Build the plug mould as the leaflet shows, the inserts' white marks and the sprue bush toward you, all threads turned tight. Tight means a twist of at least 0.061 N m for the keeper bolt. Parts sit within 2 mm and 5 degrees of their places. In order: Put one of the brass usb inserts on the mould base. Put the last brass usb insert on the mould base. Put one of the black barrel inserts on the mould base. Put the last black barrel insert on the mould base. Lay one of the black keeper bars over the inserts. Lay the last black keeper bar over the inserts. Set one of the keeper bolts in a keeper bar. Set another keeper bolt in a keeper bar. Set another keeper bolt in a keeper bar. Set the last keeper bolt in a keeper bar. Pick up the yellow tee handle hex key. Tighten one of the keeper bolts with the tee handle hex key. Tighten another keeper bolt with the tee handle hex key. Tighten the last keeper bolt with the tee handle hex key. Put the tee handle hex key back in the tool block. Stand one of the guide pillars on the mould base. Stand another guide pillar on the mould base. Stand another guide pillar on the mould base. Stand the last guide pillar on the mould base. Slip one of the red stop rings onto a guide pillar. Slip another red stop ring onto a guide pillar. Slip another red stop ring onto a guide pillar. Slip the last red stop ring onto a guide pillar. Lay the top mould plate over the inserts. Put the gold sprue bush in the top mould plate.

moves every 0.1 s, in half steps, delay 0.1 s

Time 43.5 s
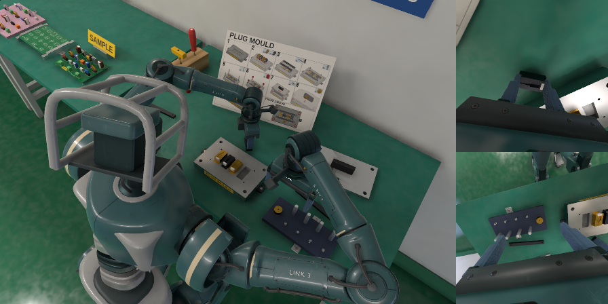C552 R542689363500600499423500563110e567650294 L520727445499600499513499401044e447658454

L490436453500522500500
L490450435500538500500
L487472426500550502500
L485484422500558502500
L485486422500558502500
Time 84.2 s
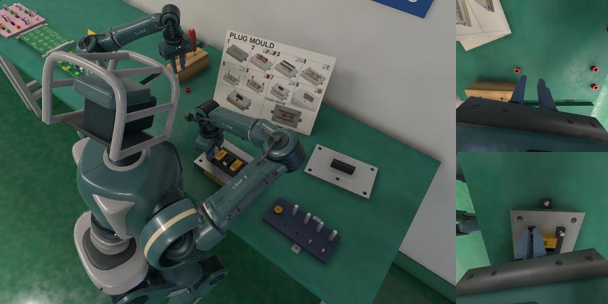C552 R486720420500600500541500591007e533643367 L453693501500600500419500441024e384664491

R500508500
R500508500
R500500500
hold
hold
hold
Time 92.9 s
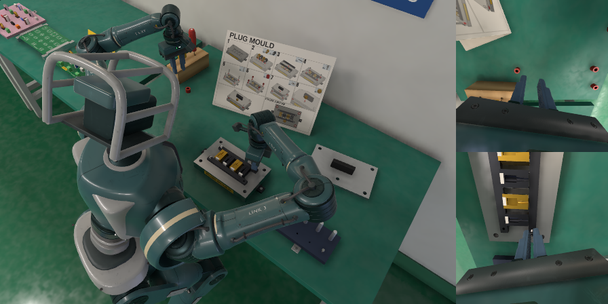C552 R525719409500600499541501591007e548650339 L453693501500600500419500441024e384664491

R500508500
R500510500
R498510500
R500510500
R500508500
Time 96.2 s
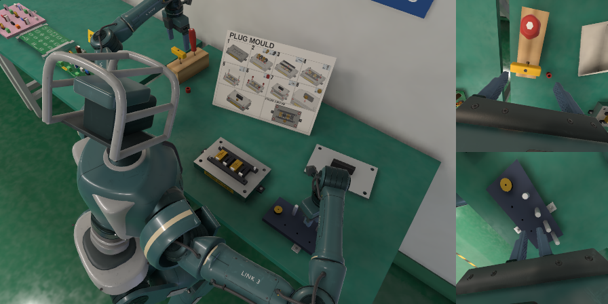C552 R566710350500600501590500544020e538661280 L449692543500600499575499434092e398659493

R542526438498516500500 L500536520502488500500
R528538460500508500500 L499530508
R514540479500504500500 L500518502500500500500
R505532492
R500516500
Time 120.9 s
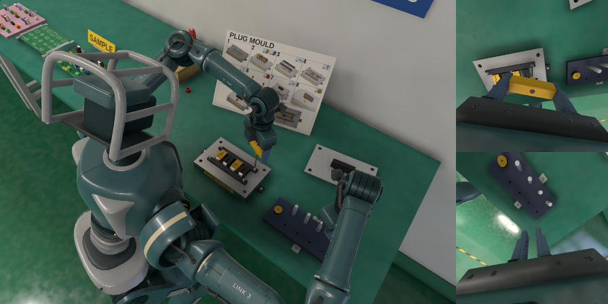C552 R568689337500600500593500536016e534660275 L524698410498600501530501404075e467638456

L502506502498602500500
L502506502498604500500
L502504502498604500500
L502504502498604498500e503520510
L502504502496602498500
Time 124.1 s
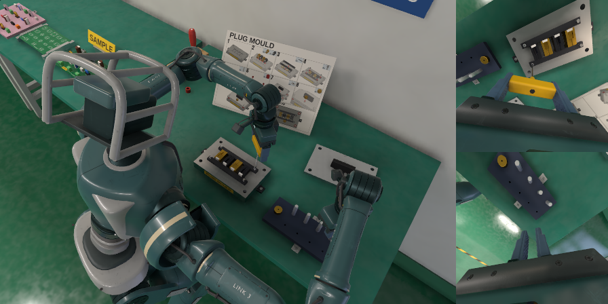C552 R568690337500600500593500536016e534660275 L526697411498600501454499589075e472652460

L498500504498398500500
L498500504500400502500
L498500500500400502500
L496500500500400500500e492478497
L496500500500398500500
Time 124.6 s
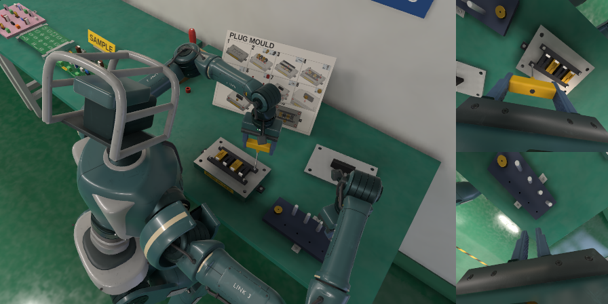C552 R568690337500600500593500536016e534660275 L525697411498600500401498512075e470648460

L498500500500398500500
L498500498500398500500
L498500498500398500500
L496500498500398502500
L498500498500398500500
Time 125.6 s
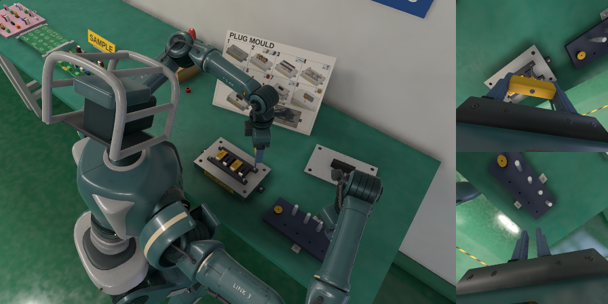C552 R568690337500600500593500536016e534660275 L525697410499600500526500403075e467637456

L502500498500400502500
L502500498500398500500e492472481
L502502498500398500500
L502500500500398500500
L504500500500400500500
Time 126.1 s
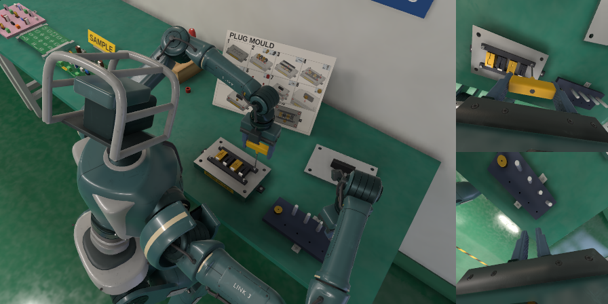C552 R568690337500600500593500536016e534660275 L525697410499600500594501467075e465630452

L504500500500398500500
L502500502500406502500
L500500502500442500500
L500500500
L500500500500498500500
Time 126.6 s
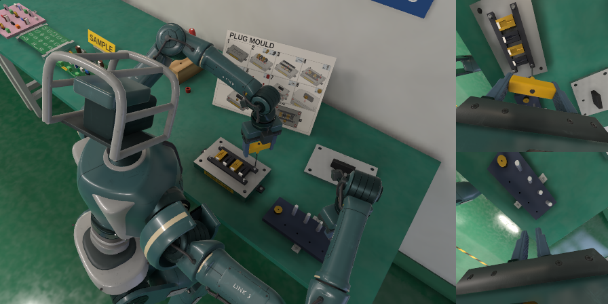C552 R568690337500600500593500536016e534660275 L526697410499600500592501540075e463625447

hold
hold
hold
L500502498
L500506498
L500510500
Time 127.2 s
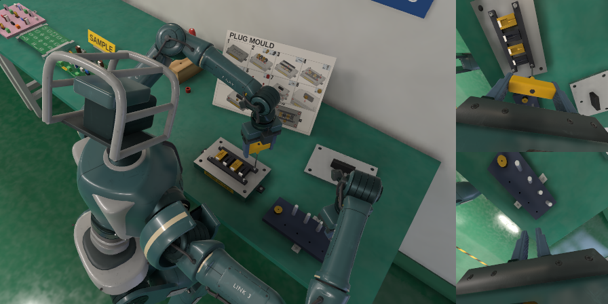C552 R568690337500600500593500536016e534660275 L526698410499600500592501540075e464626447

L500510500
hold
L500510500500500502500
hold
hold
L500502500
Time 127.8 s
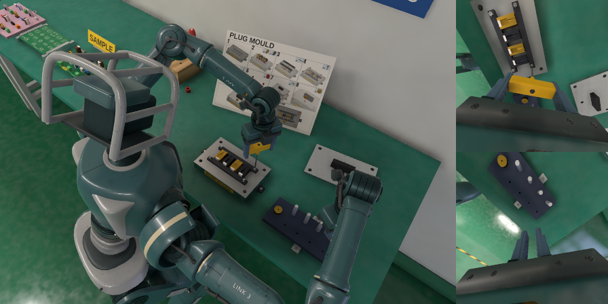C552 R568690337500600500593500536016e534660275 L526698410499600500592501540075e464626447

L500498500
L500500500
L500506500
L500508500
L500510500500506500500
L500510498500542500500
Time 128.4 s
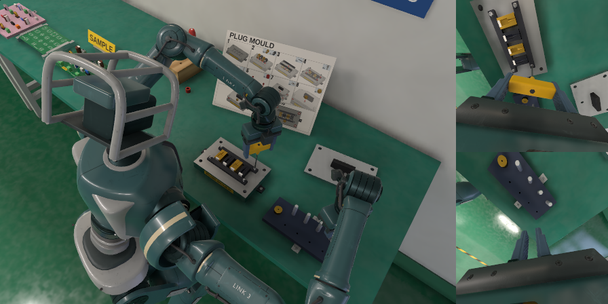C552 R568689337500600500593500536016e534660275 L526698410499600500592501540075e464626447

L498508498498582500500
L498508500498600500500e506522523
L498508500498604500500
L498508500498604500500
L498508500498604500500
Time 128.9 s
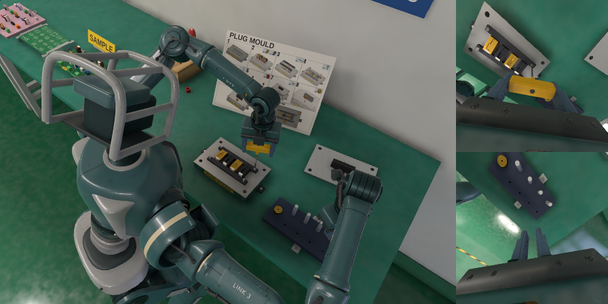C552 R568689337500600500593500536016e534660275 L525698410498600500592502462075e466632452

L498506500498602498500
L498506502498602500500
L500506502496604500500
L500506502496604500500
L500506502498602500500
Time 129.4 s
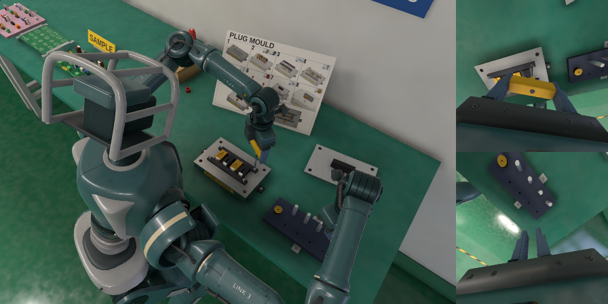C552 R568689337500600500593500536016e534660275 L524698410498600500520501402075e468639457

L502506502498604498500e505520511
L502504502498604500500
L502504502498602500500
L504504500498602498500
L504504500498602498500
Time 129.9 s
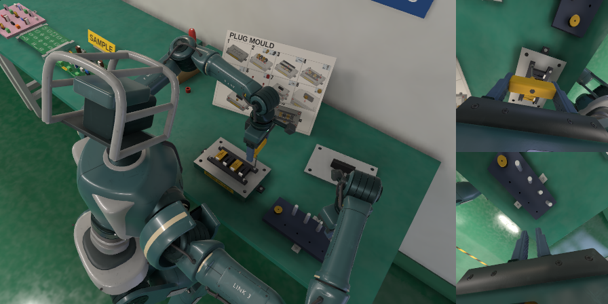C552 R568690337500600500593500536016e534660275 L525699411498600501431499428075e469645459

L504504500498602498500
L504504500498604500500
L506504501498604500500
L504504500498602498500
L504502498498602498500e502514504
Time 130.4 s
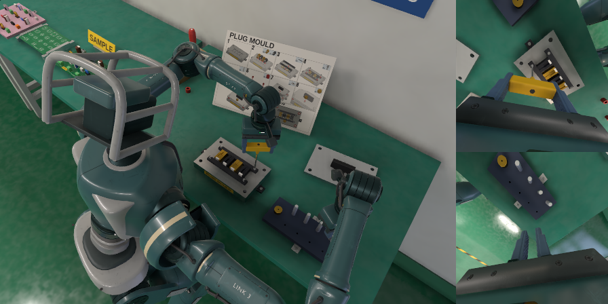C552 R568689337500600500593500536016e534660275 L525699411497600501402497518075e471651460

L506502499498602498500
L506502497498602498500
L504502496498602498500
L504502496498604498500
L504502496498602498500
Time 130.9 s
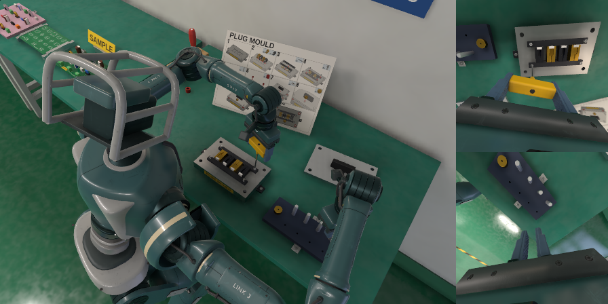C552 R568689337500600500593500536016e534660275 L526699411498600501459498591075e473654460

L502502496498602498500
L502500496498596496500
L502492496498560496500
L502486498498520498500
L502488498
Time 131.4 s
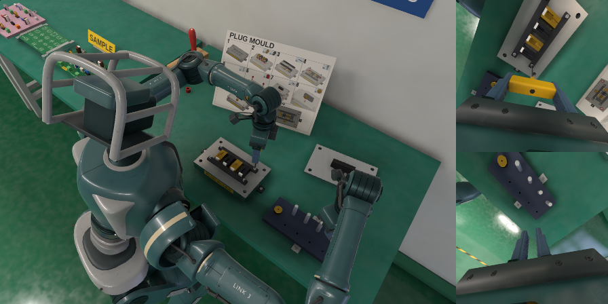C552 R568690337500600500593500536016e534660275 L526698410498600500532500595075e473656460

hold
hold
L500498502500456500500e496484500
L500500502500414500500
L500500502500400502500
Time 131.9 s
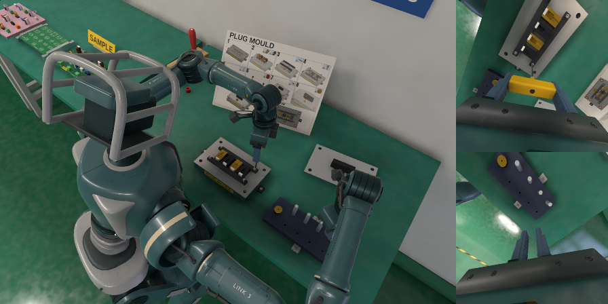C552 R568689337500600500593500536016e534660275 L526697410499600500510500600075e473654460

L500500504500400502500
L500500502500398500500
L498500502500398500500
L496500502500398502500
L496500502498400502500
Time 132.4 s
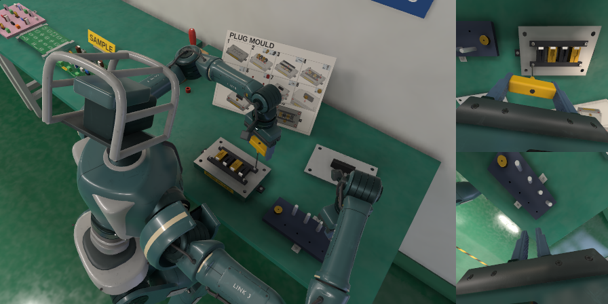C552 R568690337500600500593500536016e534660275 L526697411498600501424498565075e471651460

L498500502500398500500
L498500502500398500500
L496500498500400500500e492478497
L498500500500398500500
L498500498500400502500
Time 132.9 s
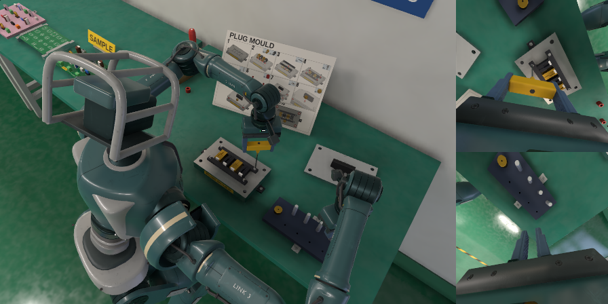C552 R568690337500600500593500536016e534660275 L525697411498600500404498474075e470646460

L498500498500398502500
L498500498500398500500
L496500498500398500500e491474493
L498500498500400502500
L500500498500400502500
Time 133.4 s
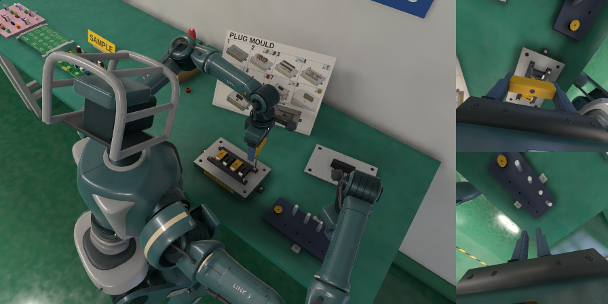C552 R568690337500600500593500536016e534660275 L525697411498600500468499405075e468640458

L500500498500398500500
L500500498502398500500
L500500496502400500500
L500500496500400500500
L502500498500398502500e492472481
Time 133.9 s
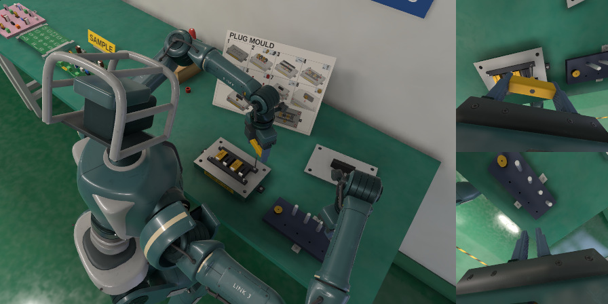C552 R568690337500600500593500536016e534660275 L525697410499600500560500420075e466634454

L502500500500398502500
L502500500500400500500
L502500500502398500500
L504500500502398502500
L504500500500406500500
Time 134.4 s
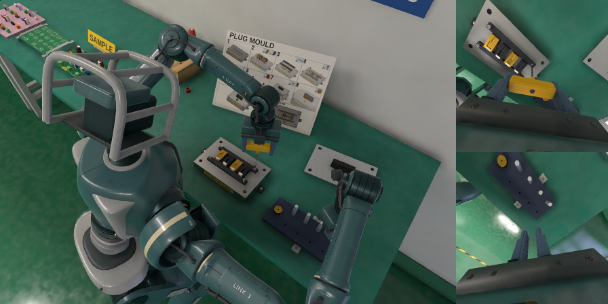C552 R568690337500600500593500536016e534660275 L525697410499600500600501506075e464627448

L502500500500442500500
L498500500500480500500
hold
hold
hold
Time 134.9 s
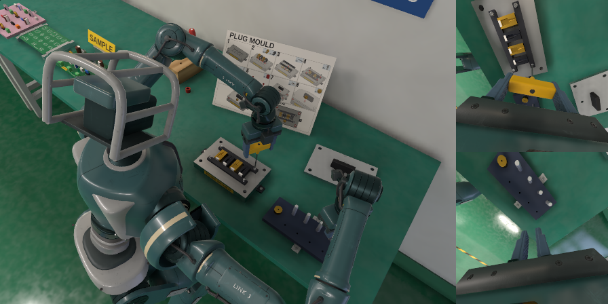C552 R568690337500600500593500536016e534660275 L526697410499600500592501540075e463625447

L502502500
L502508500
L500512500
L500514500
hold
L500510500
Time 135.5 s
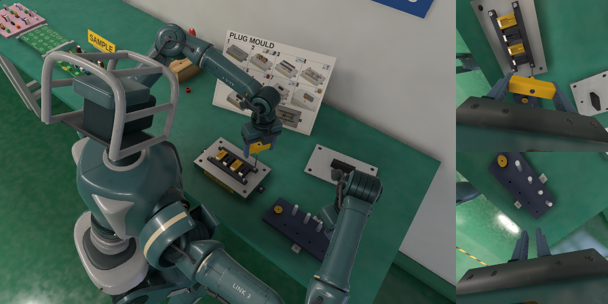C552 R568689337500600500593500536016e534660275 L526698410499600500592501540076e464625447

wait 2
L500502500
L500498500
L500502500
L500506500
L500508500
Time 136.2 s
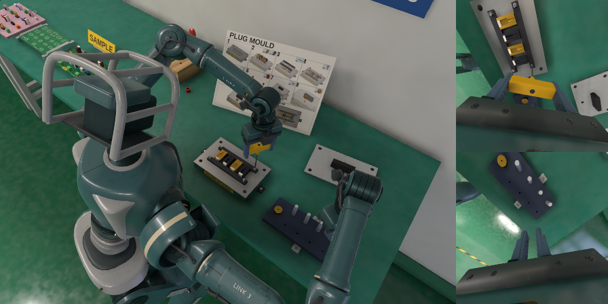C552 R568689337500600500593500536016e534660275 L526698410499600500592501540075e464625447

L500510500500506500500
L500510500500542500500
L498510500500582500500
L498508500498600500500
L498508500498602500500
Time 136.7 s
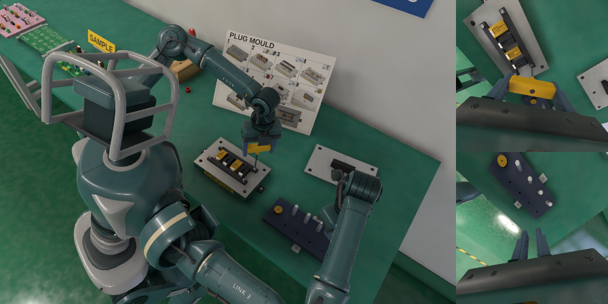C552 R568689337500600500593500536016e534660275 L525698410499600500600501500075e465629450

L498508500498602500500e508524519
L498508500498602500500
L498508500498604500500
L498506502498604500500
L500506502498602498500
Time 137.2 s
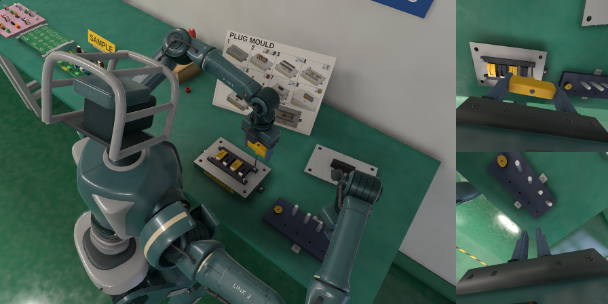C552 R568689337500600500593500536016e534660275 L525698410498600500556501417075e467636455

L500506502498602498500
L500506502498604500500
L502506502498604500500
L502506502498604500500e505522511
L502504502498604498500
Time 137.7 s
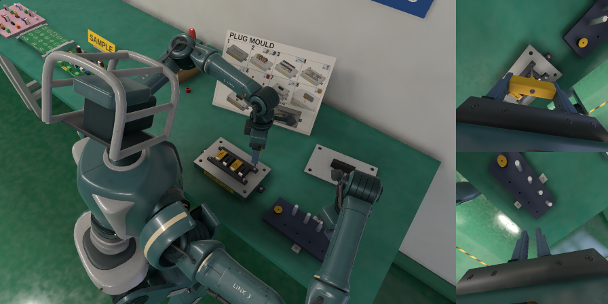C552 R568689337500600500593500536016e534660275 L524699411498600500464499407075e469642459

L502504502498602498500
L504504502498602500500
L504504500498602500500
L504504500500604498500
L504504498500604498500
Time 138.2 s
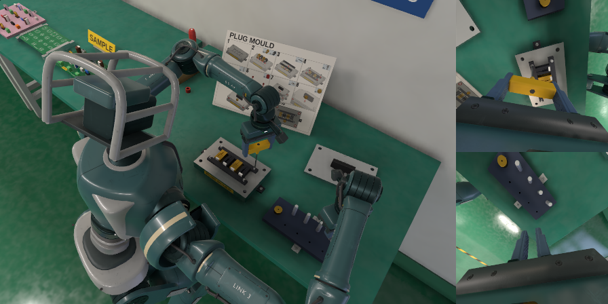C552 R568689337500600500593500536016e534660275 L525699411497600500403498477075e470648460

L506504499498604498500
L506504499498602498500e504514502
L504504498498602498500
L504502498498602498500
L504502496498604498500
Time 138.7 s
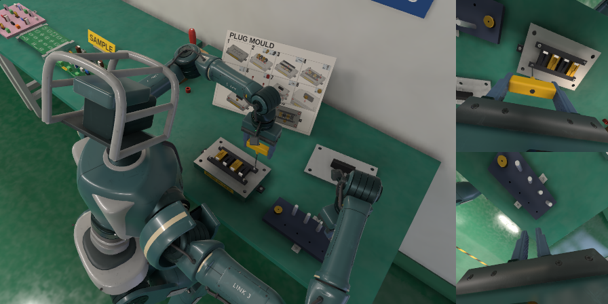C552 R568690337500600500593500536016e534660275 L526699411498600501427498568075e472652461

L504502496500602498500
L504502496500602498500
L504502496498600498500
L502500496498594498500
L502494498498558498500
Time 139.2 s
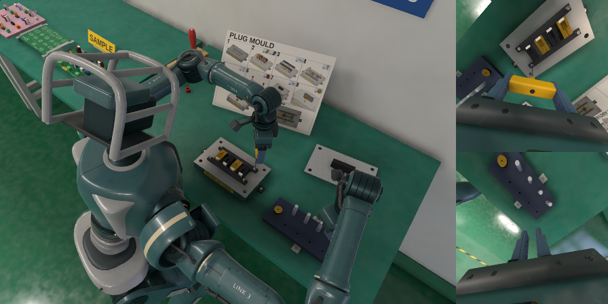C552 R568689337500600500593500536016e534660275 L526699411498600500515500599075e473656460

L502486498498520498500
L502486498
L500494500500500498500
hold
L500500500
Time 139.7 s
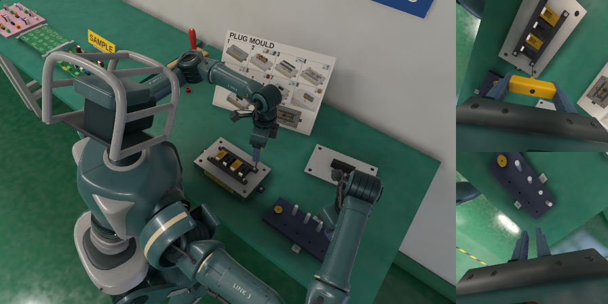C552 R568690337500600500593500536016e534660275 L526697410499600500532500595075e473656460

L500500500500492500500
L500502500500456502500
L500502502500418502500e496486500
L500500502500404500500
L498498504500400500500
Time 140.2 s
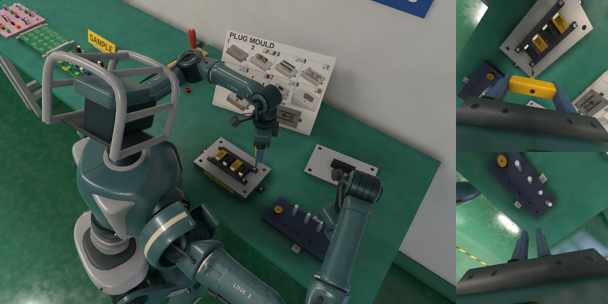C552 R568689337500600500593500536016e534660275 L526697411499600500490500599075e472653460

L498500504500400502500
L498500502500398502500
L498500502500398500500
L498500502500400500500e492480499
L498500502500398502500
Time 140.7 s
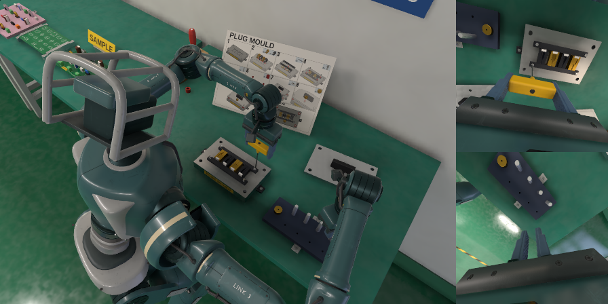C552 R568690337500600500593500536016e534660275 L526697411498600500412498548075e471650460

L498498500500400502500
L496500500500398500500
L496500500500398500500
L498500498500400500500
L498500498500400500500e493476493
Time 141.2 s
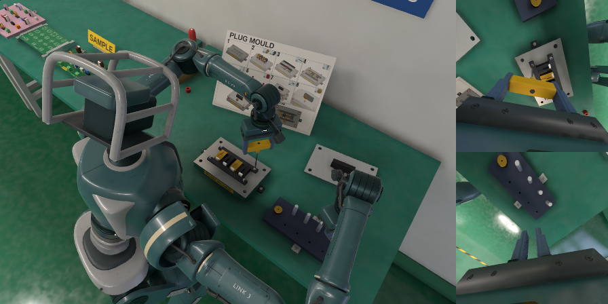C552 R568690337500600500593500536016e534660275 L525697411498600500411498454075e469645459

L498502498500398500500
L498500498500400500500
L498500498500398502500
L498500496500400502500
L500500496500398500500
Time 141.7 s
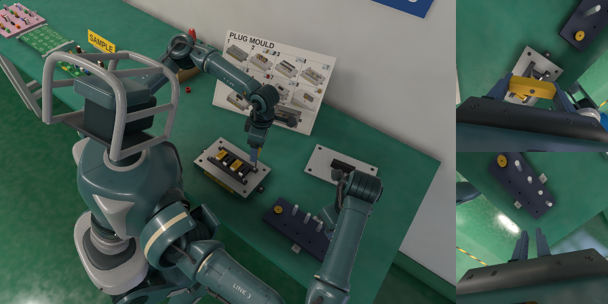C552 R568690337500600500593500536016e534660275 L525697411498600499488499401075e467639457

L500500498500398500500e491470485
L502500498500400502500
L502500498502400502500
L502500498502400500500
L502500498502398500500
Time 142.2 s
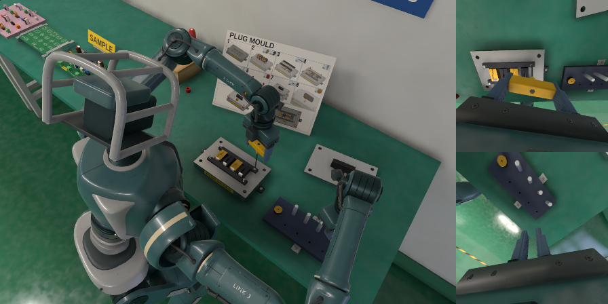C552 R568690337500600500593500536016e534660275 L525698410498600500575501434075e466632453

L502500500500398500500
L502500500500398500500
L502500500500398500500
L504500500500406500500
L502500502500444502500
